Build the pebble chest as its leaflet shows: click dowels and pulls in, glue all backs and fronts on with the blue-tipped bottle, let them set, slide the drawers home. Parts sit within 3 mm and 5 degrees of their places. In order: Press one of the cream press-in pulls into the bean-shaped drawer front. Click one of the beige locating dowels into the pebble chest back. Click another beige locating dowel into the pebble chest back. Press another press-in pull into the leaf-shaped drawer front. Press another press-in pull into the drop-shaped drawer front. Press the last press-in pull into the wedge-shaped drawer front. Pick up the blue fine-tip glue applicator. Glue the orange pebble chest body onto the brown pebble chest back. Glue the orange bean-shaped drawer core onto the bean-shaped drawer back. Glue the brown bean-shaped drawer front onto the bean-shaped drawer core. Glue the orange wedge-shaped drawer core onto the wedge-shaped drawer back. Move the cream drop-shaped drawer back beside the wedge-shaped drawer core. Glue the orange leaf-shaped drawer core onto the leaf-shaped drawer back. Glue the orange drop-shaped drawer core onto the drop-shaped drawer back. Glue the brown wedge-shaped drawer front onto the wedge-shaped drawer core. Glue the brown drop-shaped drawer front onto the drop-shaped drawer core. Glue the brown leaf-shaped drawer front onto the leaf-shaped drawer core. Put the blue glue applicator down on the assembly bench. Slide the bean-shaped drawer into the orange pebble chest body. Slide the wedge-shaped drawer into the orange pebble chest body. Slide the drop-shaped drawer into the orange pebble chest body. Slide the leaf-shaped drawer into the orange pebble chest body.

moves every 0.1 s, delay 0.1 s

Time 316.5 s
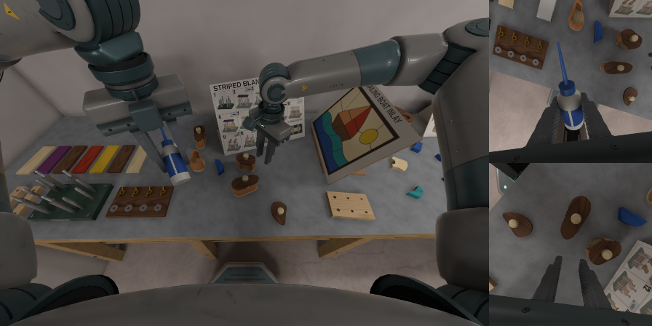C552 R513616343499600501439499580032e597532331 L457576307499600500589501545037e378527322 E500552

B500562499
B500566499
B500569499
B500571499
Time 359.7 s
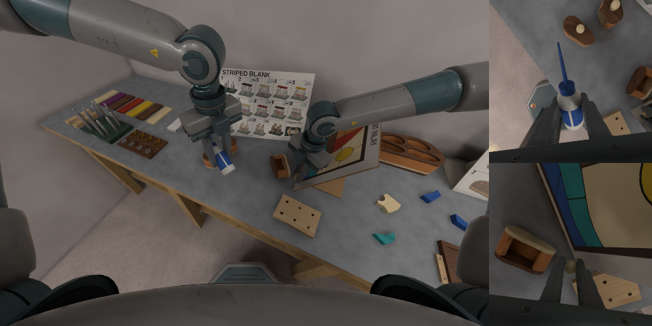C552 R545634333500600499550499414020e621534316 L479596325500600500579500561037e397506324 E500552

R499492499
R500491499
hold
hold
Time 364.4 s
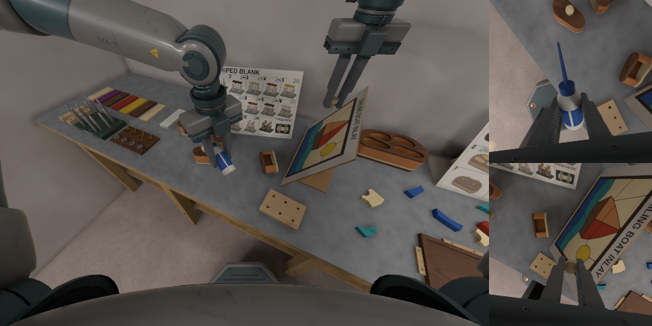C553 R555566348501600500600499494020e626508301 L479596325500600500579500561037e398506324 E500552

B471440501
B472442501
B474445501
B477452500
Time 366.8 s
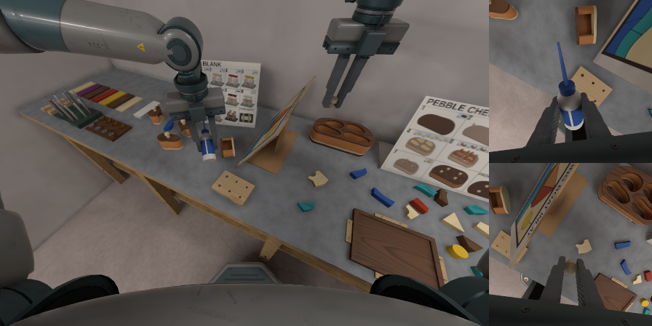C553 R555566349500600500600500494020e625509302 L466596340500600499599500514037e384516323 E500552

L455499550501553500500e477523493
L455500550501553500500e480522494
L455502550502552499500e481523494
L457505550505551497500e479524492
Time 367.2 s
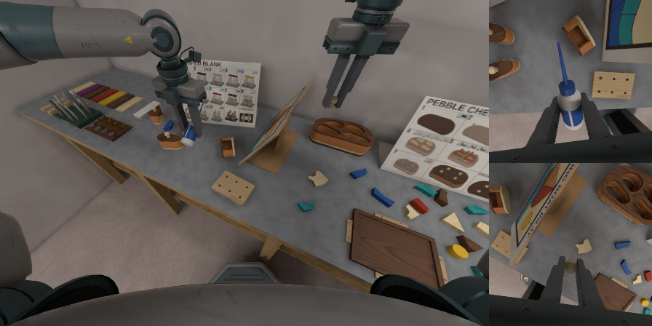C552 R555566348500600500600500494020e625508302 L452596357500600499591499458037e375524320 E500552

L462514547511547490500e468533484
L470525542516541481500e456544473
L482536533521531470500e445557460
L492543524524521462500
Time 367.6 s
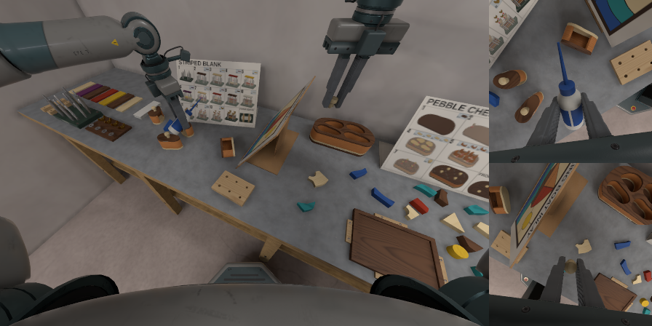C553 R555566348500600500600500494020e625508301 L440600372510599505557498418037e366533315 E500552

L502546515525511456500
L507544508524505454500e453569441
L508539505521501457500e466559449
L507532504519499462500e478552459
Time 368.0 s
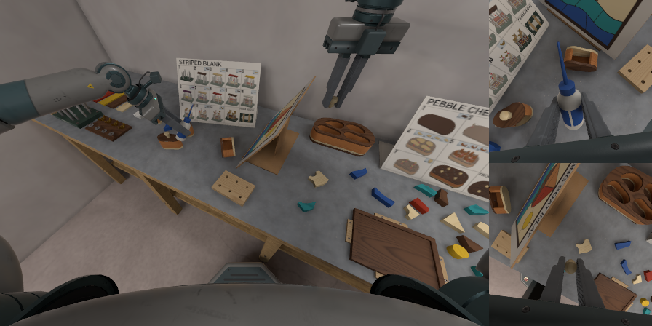C553 R555566348500600500600500494020e625508301 L440614378553582521539498408037e349554299 E500552

L504530504516498469500e488549470
L502533503512497476500e496549479
L501535502508498483500
L501533501
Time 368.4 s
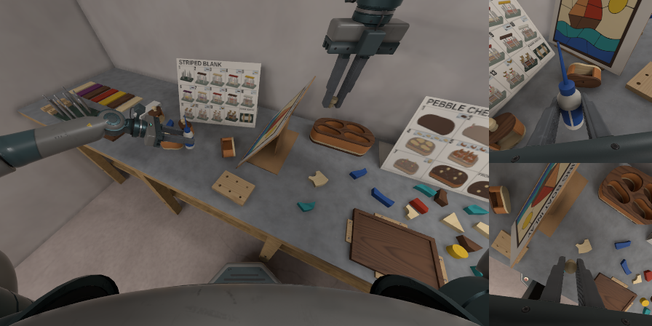C552 R555566349500600500600500494020e625509302 L441625380579552533539500408037e343570288 E500552

L501527499
L501519499
L501513499
hold
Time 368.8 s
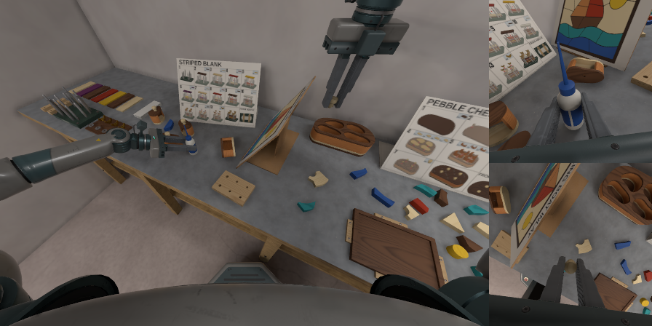C552 R555566349501600500600499494020e625509302 L441635380582544535540500408037e344579286 E500552

hold
hold
L501500498500500500515
R501499499
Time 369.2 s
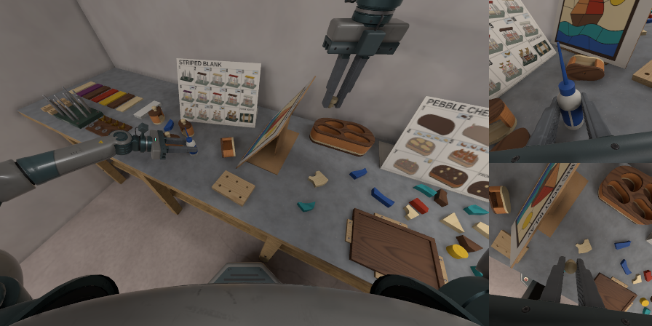C552 R555566349501600500600499494020e625509302 L441637380582544536540500408037e344581286 E500552

L500499498
L492494495
L482488491
L469478485500500501500
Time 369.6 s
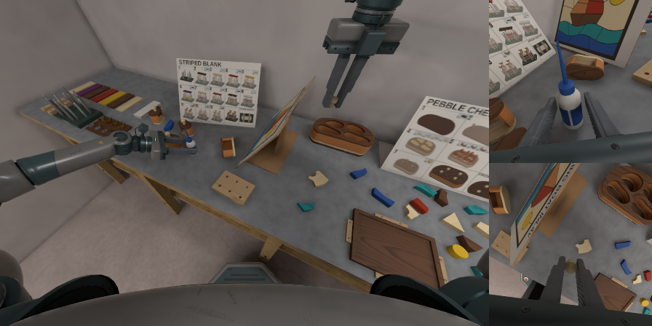C552 R555566349501600500600499494020e625509302 L441637380582544536540500408052e344581286 E500552

L464469480499501502500
L483461485497504507500e490478490
L511456493494507513500e503481515
L542461503492510521500e520481547
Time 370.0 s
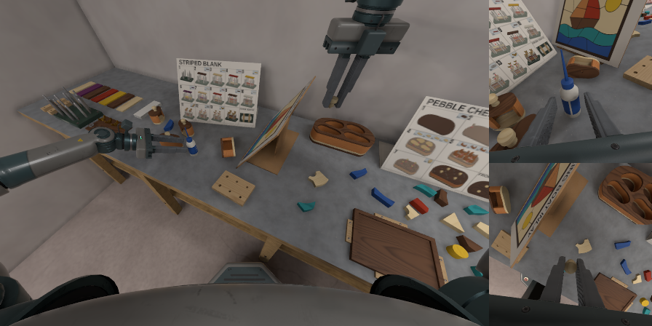C552 R555566349501600500600499494020e625509302 L431629375582546535539500408052e339575279 E500552

L560471510491512527540e536476572
L568488513491513531540e551471587
L569502514492513532540
L562514512493511530533
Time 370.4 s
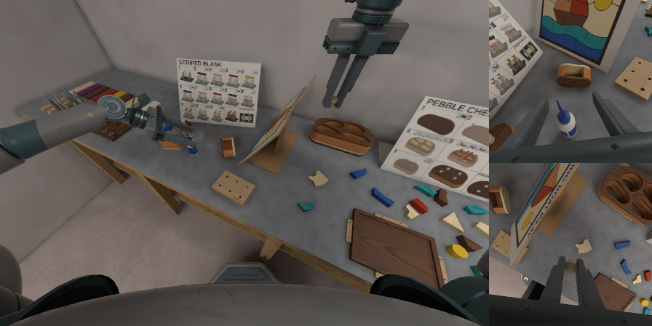C552 R555566349501600500600499494020e625509302 L447619377571568520527499404092e347568296 E500552

L551521509495509525500
L538522506497507519500
L526518503499505513500
L515512502500503508500
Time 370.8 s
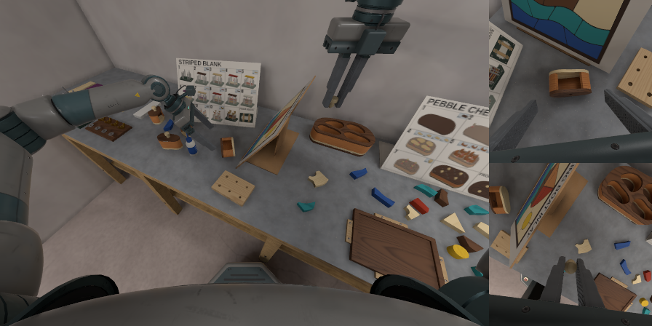C553 R555566348501600500600499494020e625508301 L465626380548587507515499401125e370561321 E500552

hold
hold
L500500499500500500500
hold
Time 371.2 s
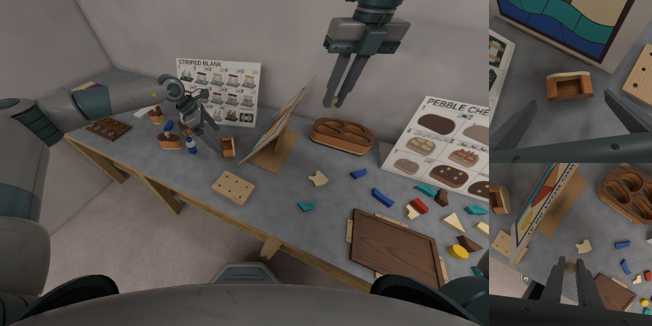C553 R555566348500600500600500494020e625508301 L468628381544590506513500401125e373561323 E500552

hold
L504507500500500499500
L507515500
L510520501500501498500
L511520501
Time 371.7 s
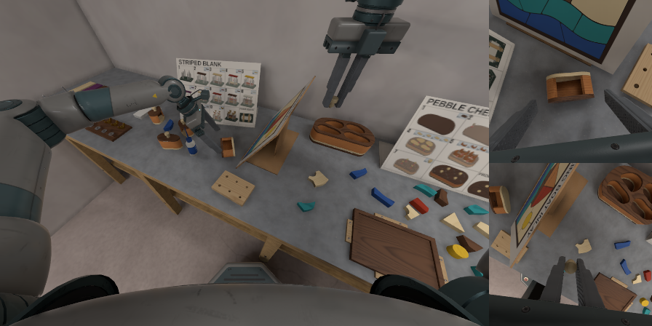C553 R555566348500600500600500494020e625508301 L469630381544589506513500401125e373562323 E500552

L511519501
L510519500
L509519500
L509518500
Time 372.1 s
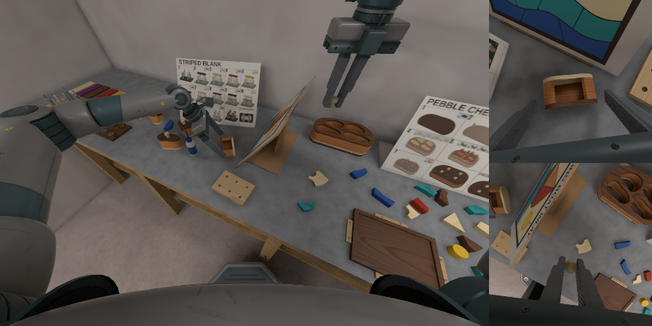C553 R555566348500600500600500494020e625508301 L472636382546589505512499401125e376567324 E500552

L509517500
L508514500
L505509500
hold
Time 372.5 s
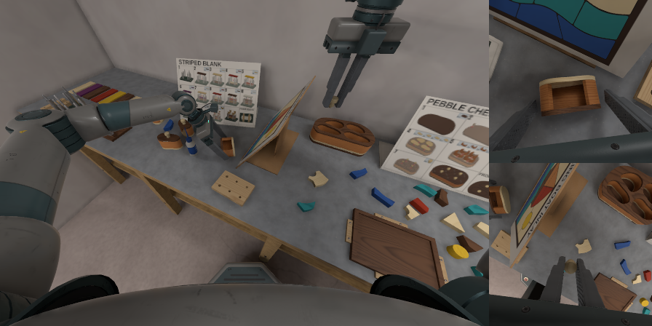C553 R555566348500600500600500494020e625508301 L475642382546589505512500401125e378570325 E500552

hold
hold
L500499499500500500460
L500499499500500500460
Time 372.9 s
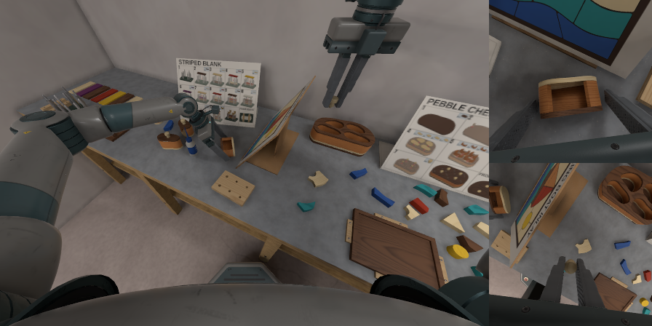C553 R555566348500600500600500494020e625508301 L476643382546589506513500401122e379571326 E500552

L500499499500500500460
L500499499500500500490
L500499499500500500490
L500499499500500500490
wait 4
L500487499
L500474499
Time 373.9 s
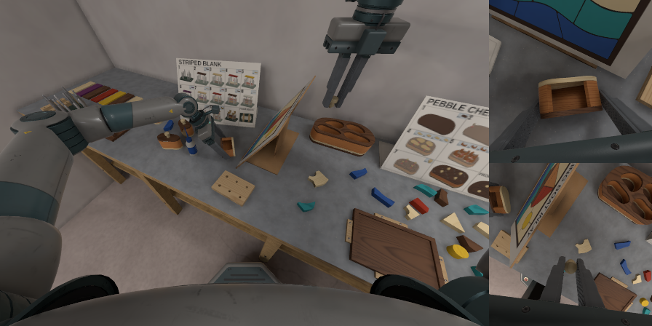C553 R555566348500600500600500494020e625508301 L476644382546589505513500401106e379571326 E500552

L500458499e499476503
L499450499500502502500
L497453501500510509500
L494462503499519517500
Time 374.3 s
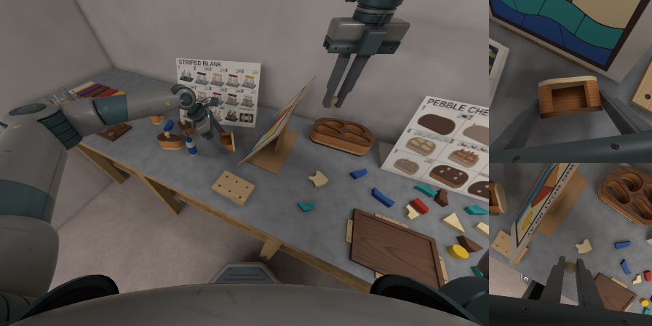C553 R555566348500600500600500494020e625508301 L476634382545589505512500401106e378565326 E500552

L493475505500524522500
L492485506501526524500
L492492506503526524500
L491494507505526523500
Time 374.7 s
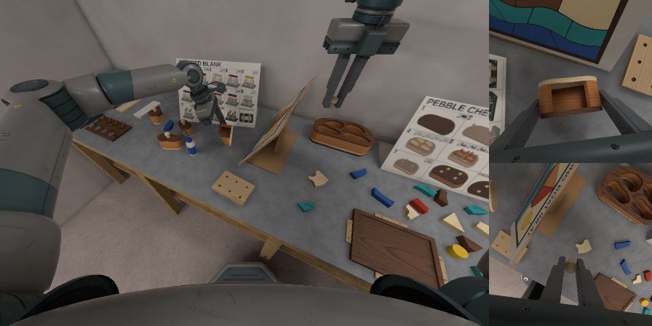C553 R555566348501600500600499494020e625508301 L474624384528596497490500400106e388554332 E500552

L491495508506526522500
L491496510508526522500
L491497511509526521500
L492497512511526521500
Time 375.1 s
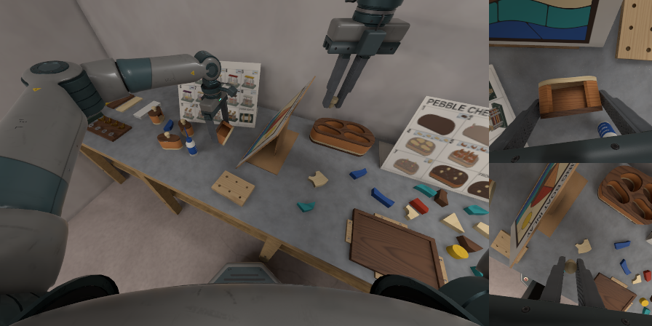C553 R555566348501600500600499494020e625508301 L471623387500600500459500409106e403547338 E500552

L493497512512526520500
L494497512514526519500
L494497513515526517500
L495496514516526516500
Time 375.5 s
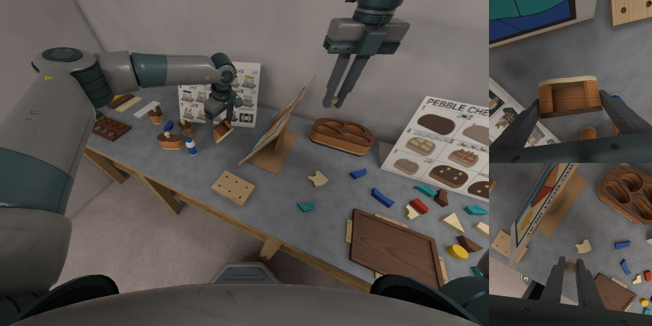C553 R555566348500600500600500494020e625508301 L469623390482597514437500422106e408543339 E500552

L495497514517526515500
L496498514518526514500
L497500514519525512500
L498502514520525511500
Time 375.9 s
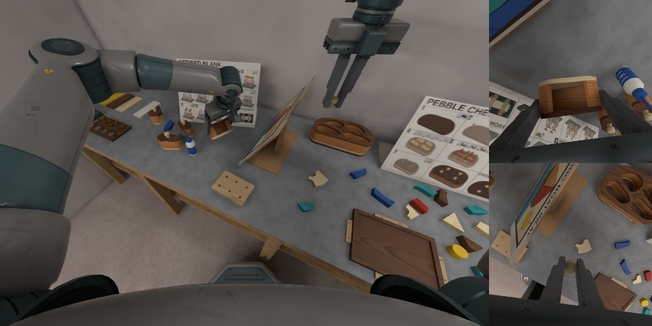C553 R555566348500600500600500494020e625508301 L468622395474589538418500443106e409540339 E500552

L500508513519524509500
L501514511518522507500
L501522507513516505500e494515500
L501527503508510502500
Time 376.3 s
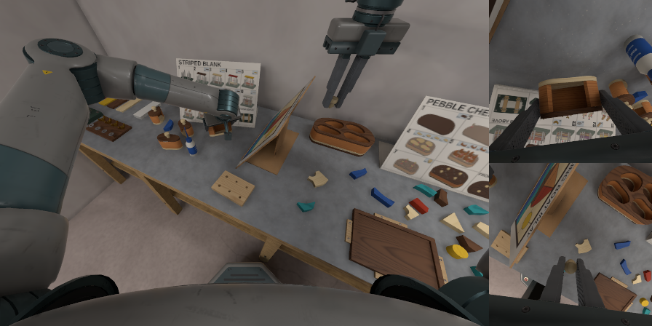C553 R555566348500600500600500494020e625509301 L468625401480574564405500470106e406542338 E500552

L500528501
L500526500
L499520499
L499514499
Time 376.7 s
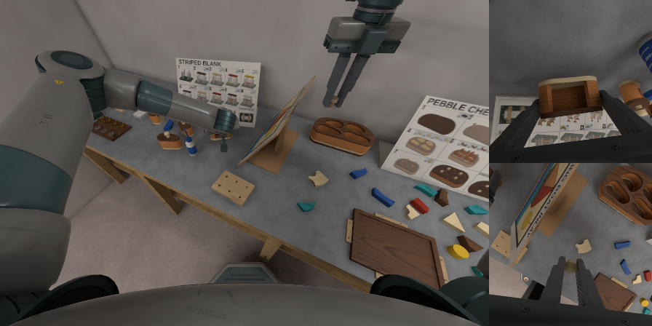C553 R555566348500600500600500494020e625508301 L468634401483571569403500475106e406547339 E500552

L499509498
L500507498
hold
hold
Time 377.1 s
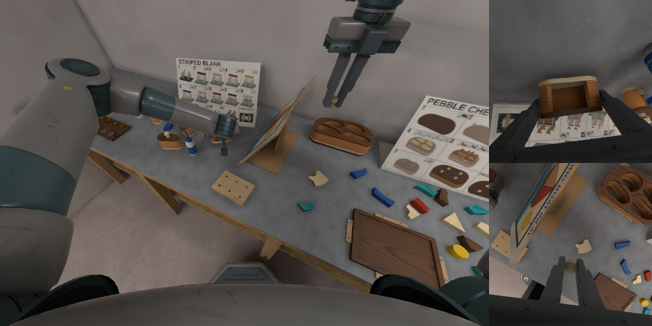C553 R555566348500600500600500494020e625508301 L468637401483571569403500475106e406549339 E500552

hold
L499499499
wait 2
R489495504500499500500 L499499499500500500519
R478491510500498500500
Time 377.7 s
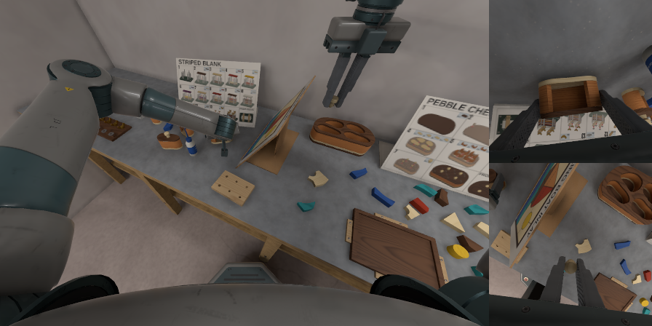C553 R555566348500600500600500494020e625508301 L468638401483571569403500475108e407549339 E500552

R460485519500496500500
R446481527500495500500 L499498499
R435481533501494500500 L500492493
R428483537501493500500e429486538 L502485486
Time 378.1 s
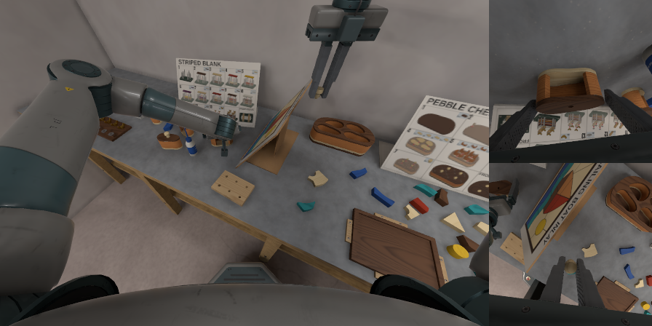C553 R543561355500600499600500498020e616505308 L468638401483571569403500475125e406549339 E500552

R425487538501493500500e423489537 L503478480
R424490539501493500500 L502472477499500500500
R424494539501493501500 L497466477497500500500
R424499539501492501500 L490457479495500499500
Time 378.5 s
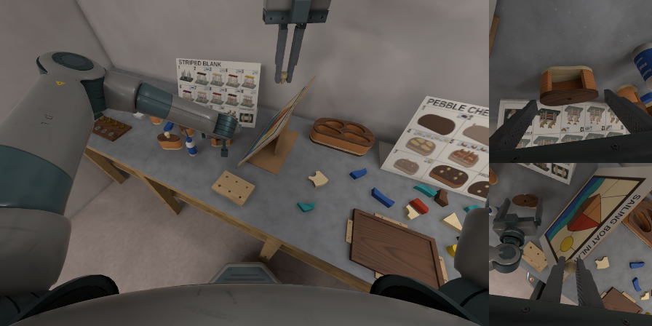C553 R520558368501600499600499506020e593501320 L469631395483571569403500476125e406546339 E500552

R426509538502492501500 L481445479493500498500
R429522537502493500500 L474435478490499497500
R436538533502494500500 L465431474487499497500
R445553528501495500500 L458434469484500496500
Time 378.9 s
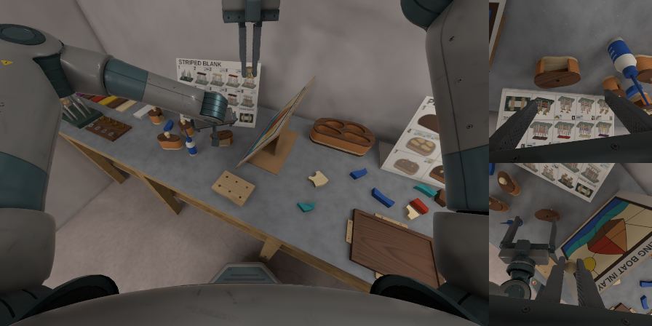C553 R498561380501600499599500514020e567505328 L463615389484576563403500475125e398534334 E500552

R456565523501495501500 L449446462480500495500
R464573520501496501500 L442459455477500494500e435477451
R470577517 L435474450475500493500e434490448
R473579515501497501500 L431485448473500493500e436500447
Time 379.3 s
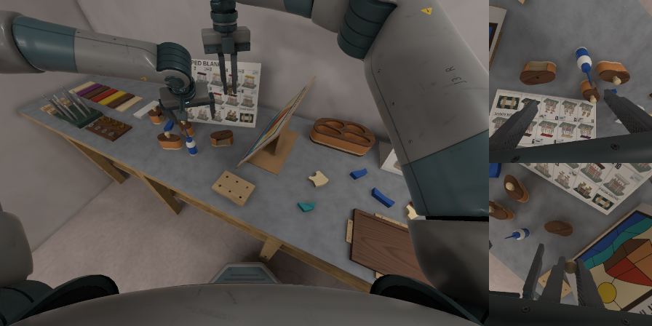C553 R482584389501600499598500520020e548520336 L444597376489590543403500475125e374521317 E500552

R474578514 L430494447473500493500e441510449
R476576513502497500500 L432498448473500493500e448515452
R479567512 L440499452476500493500e458516458
R483557510501498500500 L449499459479500494500
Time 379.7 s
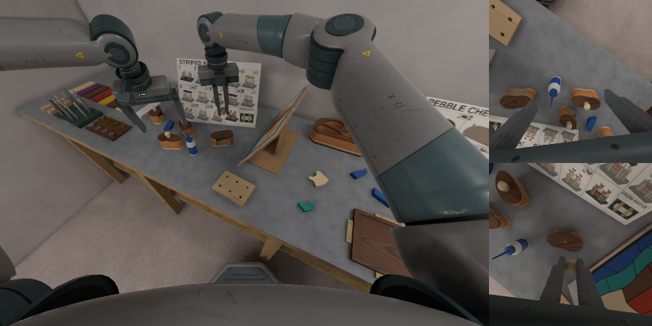C553 R475606393500600499598500522020e541532338 L425596362495598519403500476125e360523305 E500552

R488542507 L462499469484499496500
R492529504501499501500 L473500478488499498500
R496516501 L485500487
L493499492496500500500
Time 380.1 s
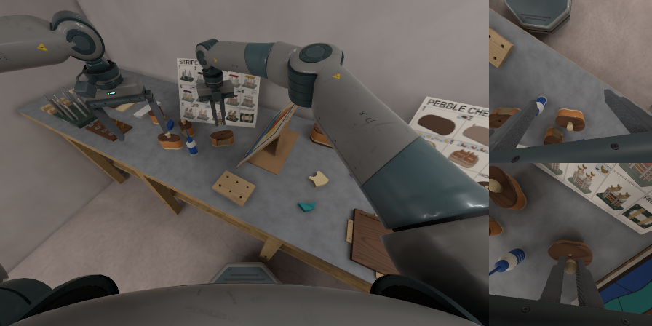C553 R470619396500600500597500523020e534543338 L413596353500600502403501475125e350527295 E500552

R501502499
L500499498
hold
hold
hold
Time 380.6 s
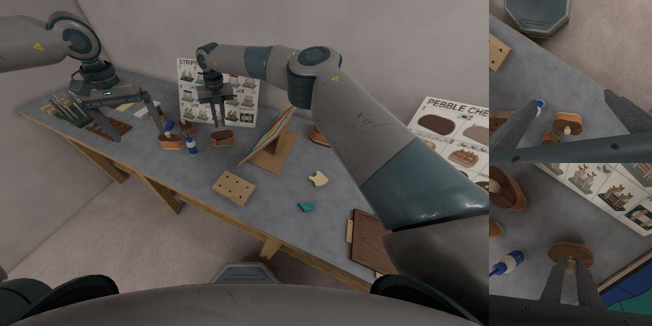C553 R470621396500600500597500524020e533544339 L411596352500600500403500475125e349527294 E500552

hold
R503498498 L503498499
hold
hold
hold
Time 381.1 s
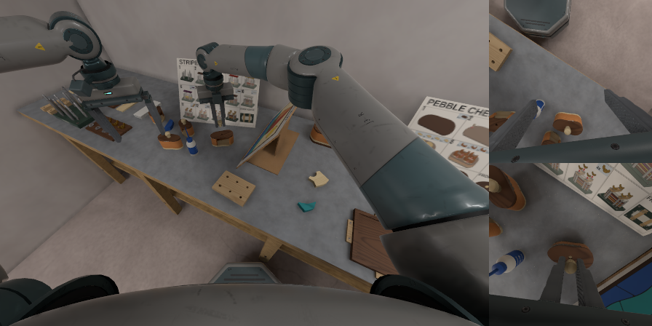C553 R470621396500600500597500524020e534544339 L412596352500600500403500475125e350527294 E500552

hold
R502508496 L501499499
R503518494
R503525494
R502526496
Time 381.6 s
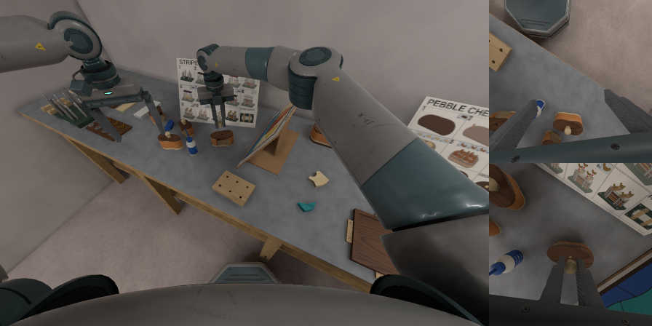C553 R471624395500600500597500524020e535546339 L412596352500600500403500475125e350527294 E500552

R501524497
R501520498
R501517498
R501514498
